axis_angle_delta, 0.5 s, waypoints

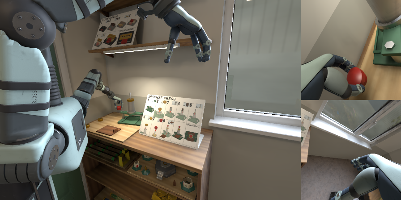R 474 -208 511, 0 0 -100, 100 0 0, 81, tips 13 -10 103, 18 89 104, 3 90 105, -11 90 102. L 279 718 112, 0 0 -100, -94 -35 0, 36, tips 13 -14 105, 20 -62 105, 5 -62 105, -9 -36 47. Base. Camera 297 -560 507, 21 94 -26, 97 -23 -5

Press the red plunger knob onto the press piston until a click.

right position: 0.0 0.0 0.0
left position: -2.7 -10.2 11.0; rotation: -0.02 -0.01 1.00 17.0; gripper: 2.1; thumb: 0.4 -3.6 -1.2; index: -0.2 1.9 -0.5; middle: 0.0 1.9 -0.7; ring: 0.0 0.0 0.1
base: 0.0 0.0 0.0
